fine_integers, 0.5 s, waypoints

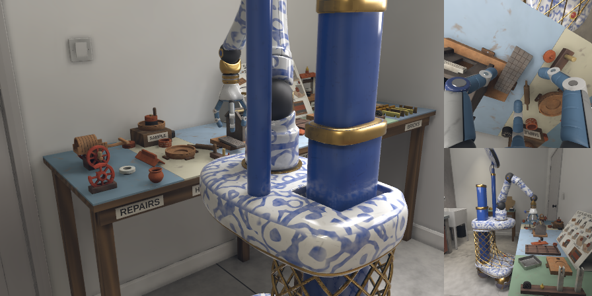R 433 -157 97, -1 0 -100, 11 99 0, 79, tips 0 -48 147, 41 23 147, -41 24 147. Base. Camera -684 704 442, 77 -56 -29, -60 -80 -3
43265,-15699,9663,-1688,-31318,73,7885,0,-4799,14660,4083,2342,14711,-4075,2386,14700,0,0,0

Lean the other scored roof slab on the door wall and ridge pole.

43277,-15678,3266,-1747,-31317,9,7932,0,-4803,14697,4113,2362,14714,-4101,2412,14703,1,-4,-1
